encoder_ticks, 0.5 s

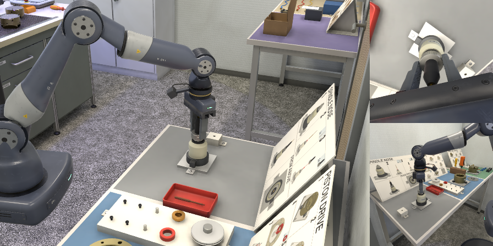R joints -21 44 63 0 74 -16, 565 190 965, -1 0 -100, -60 80 0, 42. Torso joints 477. Camera 672 -915 1593, -12 87 -48, 99 14 1
1814,2544,2770,2049,2885,1864,42,477

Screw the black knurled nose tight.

1814,2543,2773,2048,2878,2537,31,477
